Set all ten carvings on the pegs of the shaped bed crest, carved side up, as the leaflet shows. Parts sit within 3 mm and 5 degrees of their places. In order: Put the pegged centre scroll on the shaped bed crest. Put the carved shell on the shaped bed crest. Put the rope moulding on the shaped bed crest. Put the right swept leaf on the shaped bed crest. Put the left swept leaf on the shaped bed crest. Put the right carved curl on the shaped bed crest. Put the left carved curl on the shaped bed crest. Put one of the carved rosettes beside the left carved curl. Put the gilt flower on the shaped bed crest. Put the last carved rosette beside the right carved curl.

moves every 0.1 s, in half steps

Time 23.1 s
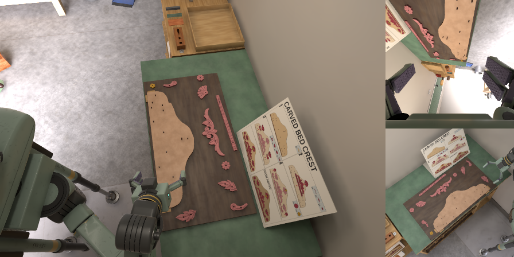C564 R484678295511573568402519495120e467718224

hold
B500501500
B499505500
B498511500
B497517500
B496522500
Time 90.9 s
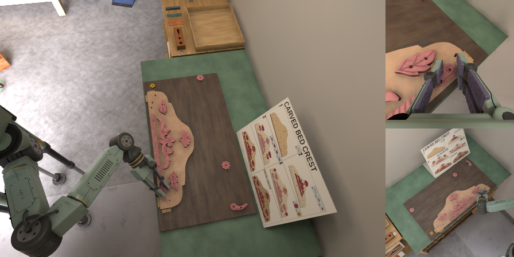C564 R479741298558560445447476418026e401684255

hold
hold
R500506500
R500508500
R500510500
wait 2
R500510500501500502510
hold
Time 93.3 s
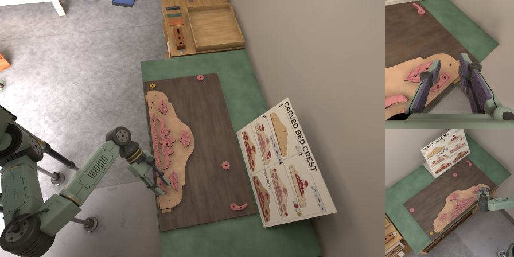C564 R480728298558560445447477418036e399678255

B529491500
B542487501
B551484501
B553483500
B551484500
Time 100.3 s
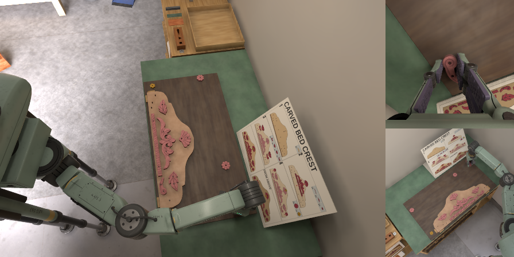C564 R551746282500600500532500595026e463696264

R496456505
R483440522500506500500
R463442547500514500500
R447460568500520500500
R440480579500524500500
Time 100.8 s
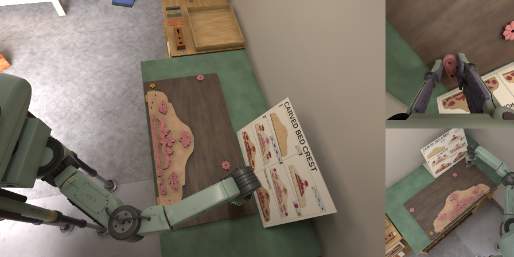C564 R544733291501600500541500591026e460690262

R437494583501526502500
R437498586502528503500
R436500584502530503500
R437500583501530502500
R438500585503532501500
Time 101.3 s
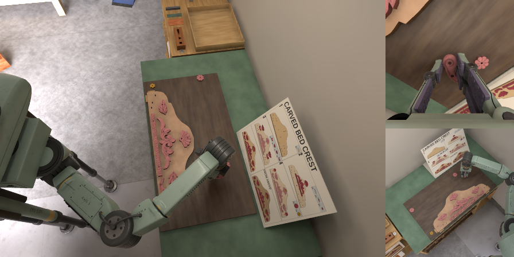C564 R527732314500600499563500577026e457687259

R436500589503536501500
R437500586501536502500
R437500586501536502500
R437500583503536501500
R437500583503536501500
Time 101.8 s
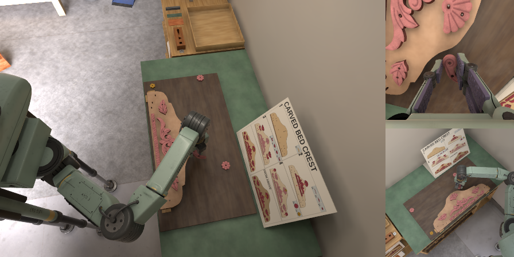C564 R510732337501600500585499552026e458682263

R435500587501536502500
R435500587501536502500
R437500583501536502500e518484543
R436500584503536501500e527506547
R439500582503534501500e529510550
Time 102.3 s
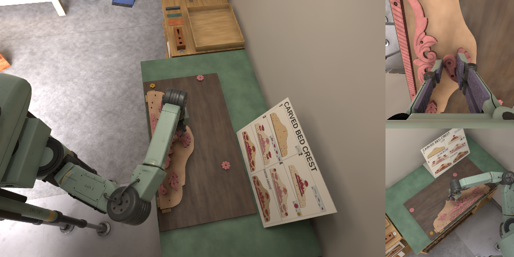C564 R492732360500600500598500521026e463678274

R438500585501534502500e526496559
R437498586500532500500e530506566
R436498584500530500500e527508570
R436500584501528502500
R439500582500526500500e518498578
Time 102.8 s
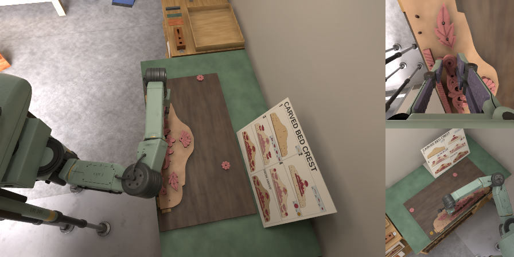C564 R474732383500600500600500491026e470678293

R439502582502524499500e520514581
R441506581503520501500e513508581
R455514561503514501500e506502561
R473526537
R489526513
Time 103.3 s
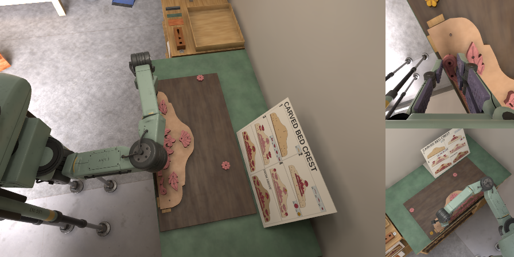C564 R461735401500600501597500476026e473679311

R498514501500500500500
R500502500
hold
hold
R502502499
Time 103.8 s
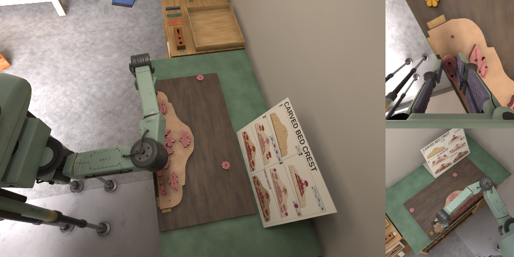C564 R461737402500600501597500476026e473680312

R504504500
R504506500
R503506501
R502508499
R500510500
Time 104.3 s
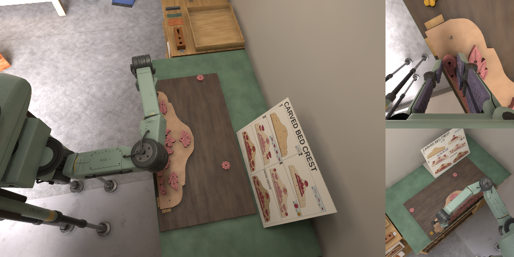C564 R461739402500600501597500476026e474681312

R500510500
R500512500
R500512500
R500512500
hold
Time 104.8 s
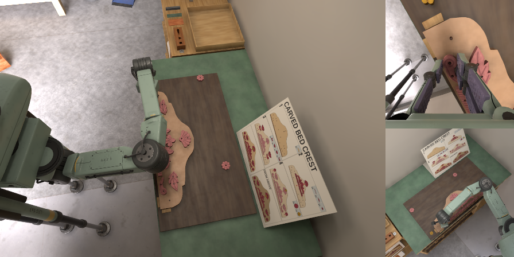C564 R461742402501600501597500476026e474682312

hold
R500502500500500500512
hold
hold
hold
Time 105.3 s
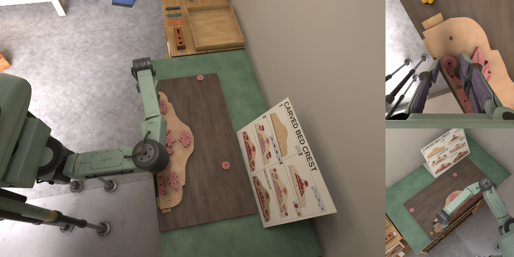C564 R461742402500600501597500476038e474682312

R501494502
R507472505502502499500
R520452514505504497500
R544456532514508492500
R572470551524512486500
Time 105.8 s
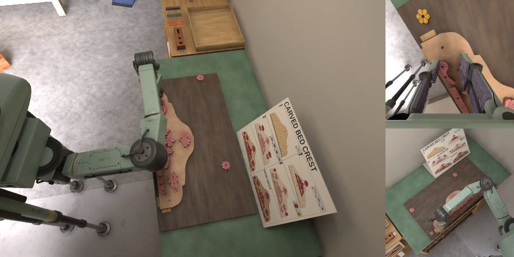C564 R468734407505600508596498471038e473680312

R584486560531516482500
R590494563538520478500
R585498562538518473500
R583498558537518472500
R580498557536518470500
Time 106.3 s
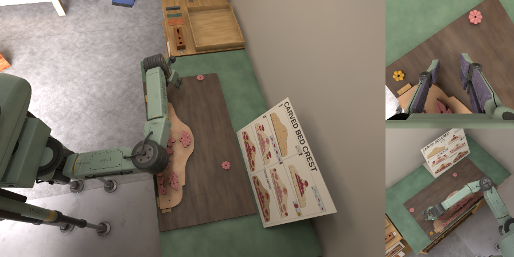C564 R492732423530588536588489453038e474682311

R582496556536518470500
R583496558535516468500
R584498560532514467500
R578504558526512469500
R574510554523510472500
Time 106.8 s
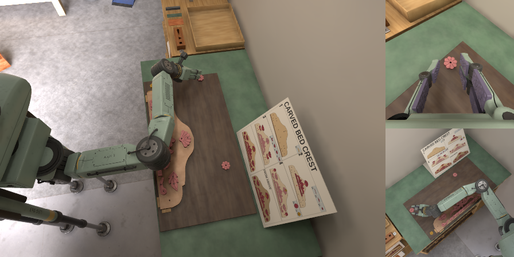C564 R514732439557564551576481438038e476687316

R556518539518508480500
R535524524511504487500
R517518513505502493500
hold
hold
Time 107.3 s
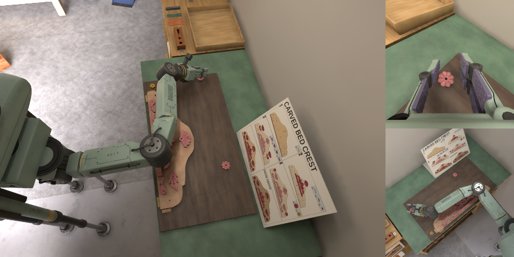C564 R521736444564556553573479435038e477694321

hold
R500528500500500500507
R497550499
R497544499
R500524500
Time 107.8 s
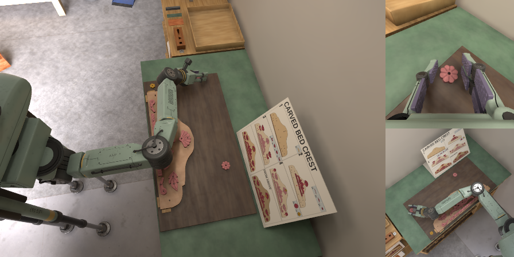C564 R520744443563556553573479435045e477698321

R500512500
R500508500
hold
hold
hold
R500500500499502498460
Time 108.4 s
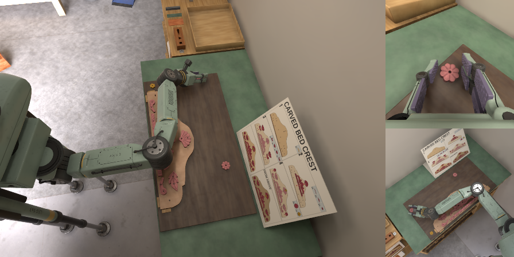C564 R520745443564556553573479435045e478699321

R500500500499502498460
R500500500500500500460
R500500500500500500461
hold
hold
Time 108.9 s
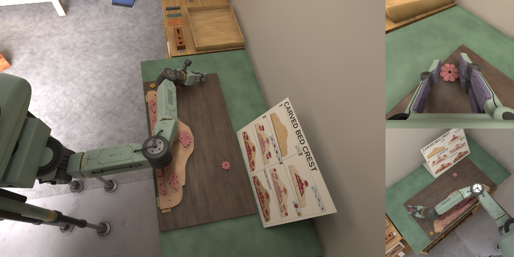C564 R520745443564556553572479434034e477699322

hold
hold
R499486498
R496460498500498500500
R481442488500494500500
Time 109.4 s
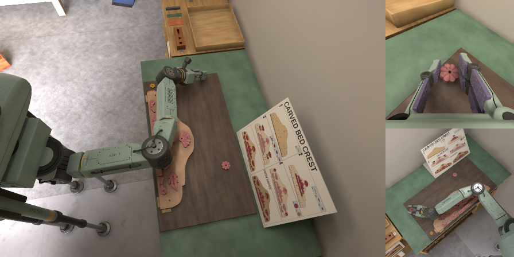C564 R520739443564555553573478435034e477697321

R454444476500488500500
R430458464500480500500e495464436
R419480457500476500500e493474430
R415492455501472502500e492486423
R413500454499470503500e489490423
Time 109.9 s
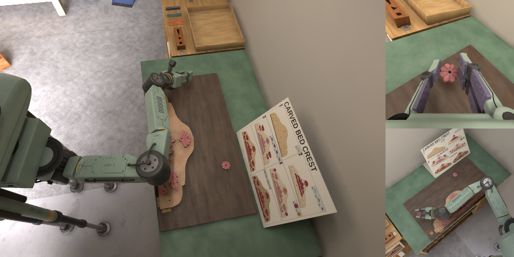C564 R499732432552555566585479451034e476690304

R410502453498468501500e486490425
R411502455500468500500e484494428
R412504452500470500500e481492428
R413502454500472500500
R415504455499476503500
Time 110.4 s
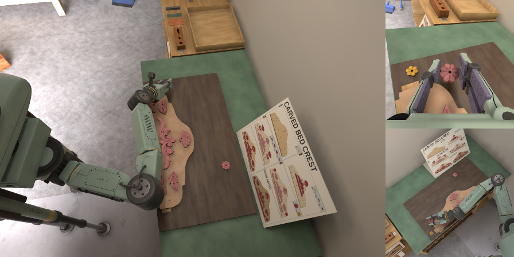C564 R475732419533555577594478476034e471688285

R419510457499480503500
R437518467500484500500
R465526484e497514483
R485526495
hold
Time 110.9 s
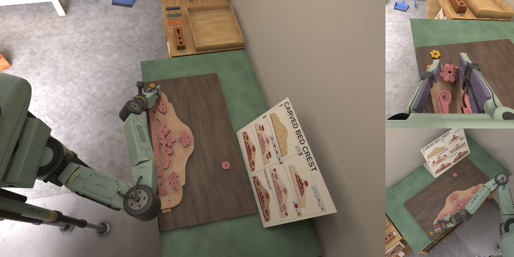C564 R464737413525555579596479484034e469691277

R500504500
hold
hold
R500502500500504500500
R498502501500506500500
R499506503
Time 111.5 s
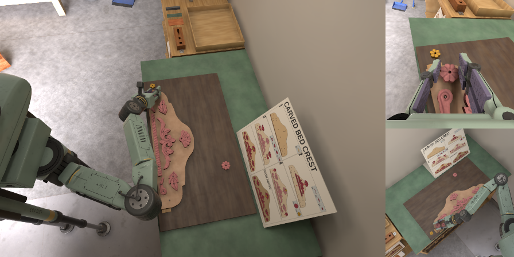C564 R464738413527555579596479482034e470692278

R501508502
R502510499
R500512500
R500514500
R500512500
